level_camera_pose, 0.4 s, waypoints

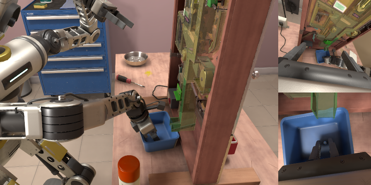R 57 631 638, 44 89 13, 29 0 -96, 24. L -47 268 832, 81 50 -32, -20 -28 -94, 110. Camera 660, 0 56 83, 100 0 0
R514658410544589513529500404024 L488567458581550468480472406110

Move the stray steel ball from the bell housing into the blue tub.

R510642408544589513529500404024
